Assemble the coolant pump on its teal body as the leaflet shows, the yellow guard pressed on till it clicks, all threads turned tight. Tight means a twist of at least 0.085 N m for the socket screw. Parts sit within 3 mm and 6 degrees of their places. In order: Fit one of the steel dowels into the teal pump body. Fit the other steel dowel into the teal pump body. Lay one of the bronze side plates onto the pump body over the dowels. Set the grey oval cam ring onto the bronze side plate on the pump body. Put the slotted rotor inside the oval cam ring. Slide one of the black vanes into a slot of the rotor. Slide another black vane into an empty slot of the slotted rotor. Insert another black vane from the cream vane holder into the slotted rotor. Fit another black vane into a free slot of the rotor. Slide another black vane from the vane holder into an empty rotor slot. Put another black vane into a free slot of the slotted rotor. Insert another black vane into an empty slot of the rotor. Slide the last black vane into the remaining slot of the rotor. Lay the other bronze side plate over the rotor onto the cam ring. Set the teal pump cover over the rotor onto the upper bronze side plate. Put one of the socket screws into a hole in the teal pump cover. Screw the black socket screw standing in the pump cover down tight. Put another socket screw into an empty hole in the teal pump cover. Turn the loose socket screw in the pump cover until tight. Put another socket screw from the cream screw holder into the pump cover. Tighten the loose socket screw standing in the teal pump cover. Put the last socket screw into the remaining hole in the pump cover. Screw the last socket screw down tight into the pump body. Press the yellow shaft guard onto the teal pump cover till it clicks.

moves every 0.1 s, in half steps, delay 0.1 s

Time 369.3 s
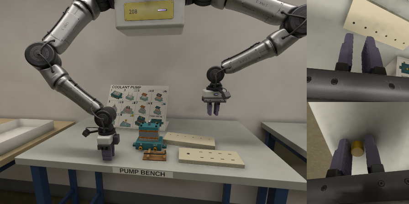C512 R450596406500600500504500600019e393492412 L567555429500600500400500508018e631464405

hold
hold
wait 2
R500490500
R500478500
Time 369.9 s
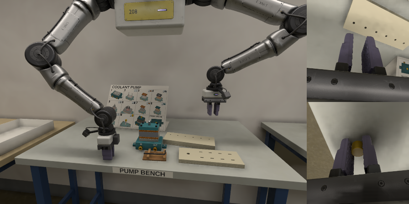C512 R451596406500600500504500600018e392492412 L567555429500600500400500508018e631464405

R507458504500502500500
R520442511500504500500
R540434524500504500500
R555432536500504500500e505500495
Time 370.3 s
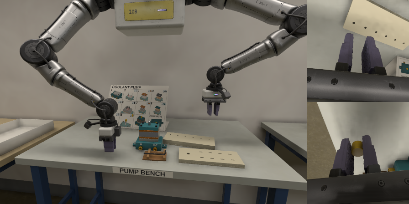C512 R455584409500600500506500600018e389490412 L567555429500600500400500508018e631464405

R566434542500504500500
R572440544500504500500
R573444546500504500500
R575444549
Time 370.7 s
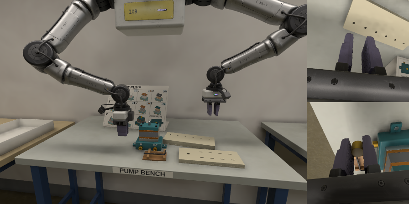C512 R469571418500600500509500600018e394493411 L567555429500600500400500508018e631464405

R575446547500504500500
R575450547e562530500
R575458547500504500500e567530502
R573470546500504500500
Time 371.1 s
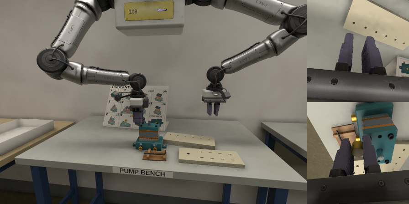C512 R486560428500600500512500599018e407499412 L567555429500600500400500508018e631464405

R554496533500504500500
R530520520500504500500
R511520507
R503506503
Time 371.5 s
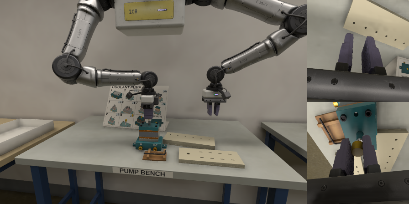C512 R494561433500600500515500599018e415504415 L567555429500600500400500508018e631464405

R500500500
hold
hold
R500504500
R501510502
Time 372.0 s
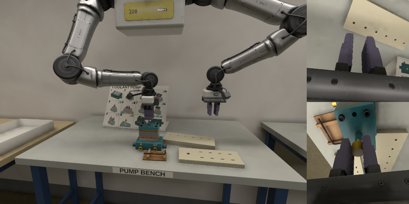C512 R494562433500600500515500599018e415504415 L567555429500600500400500508018e631463405

R501512502
R500510500
R498512500
R500516500
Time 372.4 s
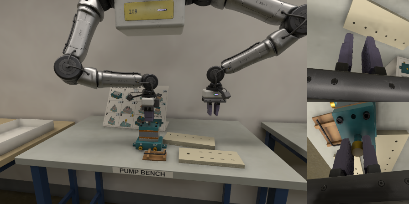C512 R494564433500600500514500599018e415504416 L567555429500600500400500508018e631463405

R500514500
R500512500
R500510500
R500514500
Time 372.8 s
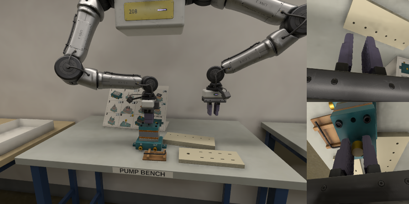C512 R494566433500600500514500599018e415504416 L567555429500600500400500508018e631463405

hold
hold
R500504500
R500496500
hold
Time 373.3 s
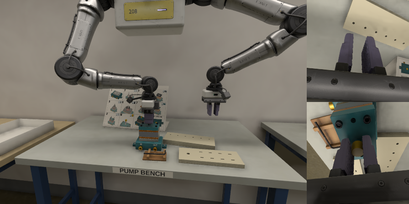C512 R494566433500600500514500599018e415504416 L567555429500600500400500508018e631464405

hold
hold
R500496500500500500516
hold
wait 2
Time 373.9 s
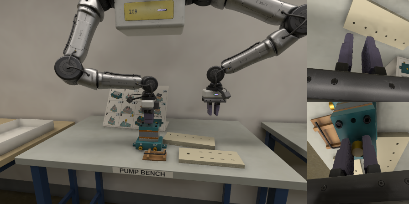C512 R494566433500600500514500599021e415504416 L567555429500600500400500508018e631463405

hold
hold
R500500500
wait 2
R500488500
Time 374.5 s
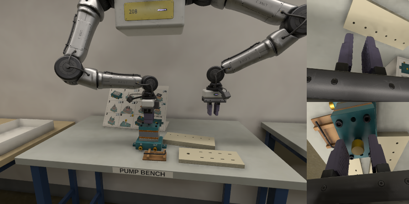C512 R494565433500600500515500599034e415504416 L567555429500600500400500508018e631463405

R496472501
R475454502
R450442504e449478488
R426438509e429470489
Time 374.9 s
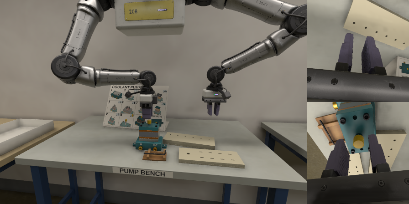C512 R488556434500600500515500599034e409502415 L567555429500600500400500508018e631463405

R411440510
R405444512
R405452512
R422472510
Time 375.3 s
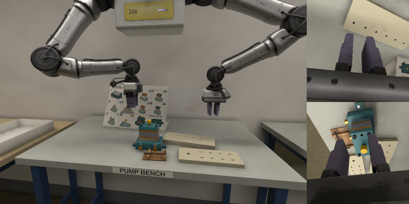C512 R469544436500600500515500599034e390493416 L567555429500600500400500508018e631463405

R445490507
R472500504
hold
hold
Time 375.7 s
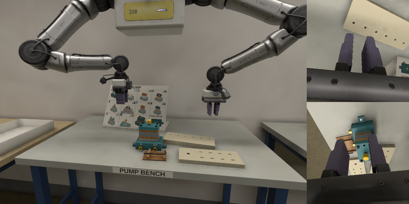C512 R462543437500600500514500599034e382489419 L567555429500600500400500508018e631464405

R500500500
hold
hold
hold
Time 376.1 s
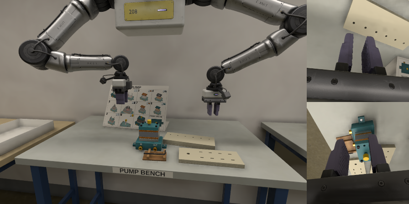C512 R462543437500600500514500599034e382489419 L567555429500600500400500508018e631464405

hold
hold
hold
hold
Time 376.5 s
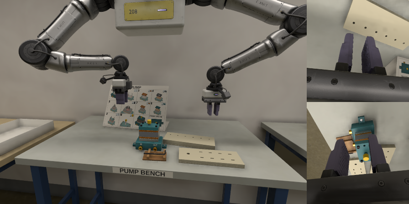C512 R461543437500600500514500599034e382489419 L567555429500600500400500508018e631464405

done
